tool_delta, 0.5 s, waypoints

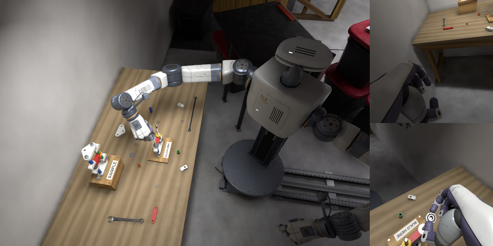R -185 950 572, 32 93 17, 35 5 -94, 10, tips 17 26 107, 18 58 109, 7 44 68, -10 41 60, -21 40 54. L 355 1018 191, -14 94 32, 94 3 33, 16, tips 18 -26 107, 17 -68 108, 6 -44 74, -10 -40 66, -21 -39 59. Base. Camera 1157, -3 83 56, 100 4 0

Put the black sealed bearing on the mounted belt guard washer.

R498501506500500500496t500502499i500495497m500500500r500500500l500500500 L500500500500500500499t500500500i501500500m500500499r500500500l500500500 B500500500
